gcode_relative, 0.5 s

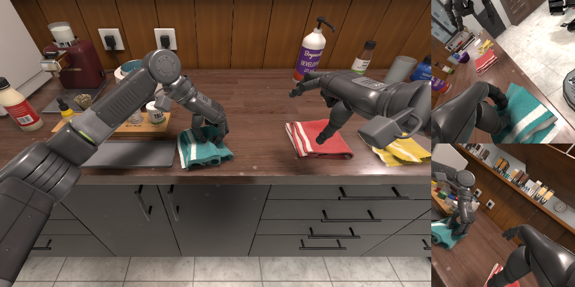R 457 -190 1086, 44 18 -88, 81 33 48, 94, tips 15 -7 124, 24 101 125, 7 101 125, -10 41 66, -21 39 60. L 535 15 945, 0 3 -100, 0 100 3, 16, tips 15 -33 123, 24 -63 125, 6 -63 124, -10 -41 59, -22 -41 54. Base. Head 0 39. Camera 123 -2 1332, 72 0 -70, 0 -100 0

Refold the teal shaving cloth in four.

T1 G91 G1 X0.0 Y0.0 Z0.0 A0.0 B0.0 C0.0 S93.2
T2 G91 G1 X-0.1 Y-0.5 Z3.8 A0.5 B0.0 C0.0 S19.2
T2 M100 (index) -0.1 -1.4 1.1
T2 M100 (middle) 0.0 -1.2 1.0
T2 M100 (ring) 0.4 0.5 3.7
T2 M100 (little) 0.6 1.6 2.9
